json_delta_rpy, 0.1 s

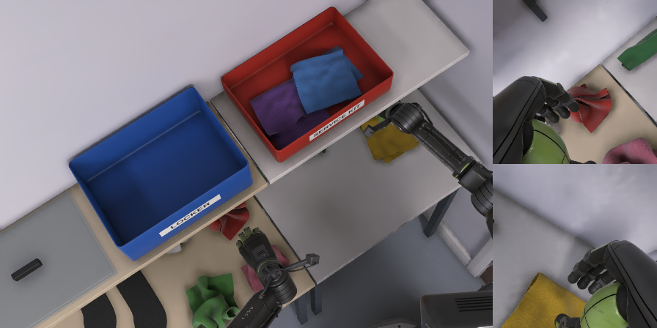R 664 -330 78, 3 -1 -100, 98 -18 3, 39, tips 15 20 124, 21 74 125, 4 74 125, -13 75 122, -28 77 110. L 509 173 171, 21 -2 -98, -97 10 -21, 63, tips 15 -8 124, 21 -85 125, 4 -85 125, -13 -86 121, -28 -88 109. Base. Camera 51 321 1932, 36 -13 -92, -55 -83 -10

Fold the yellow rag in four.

{"right": {"position": {"x": 7.5, "y": -9.9, "z": -7.5}, "rotation": {"roll": 0.2, "pitch": 0.8, "yaw": -0.4}}}
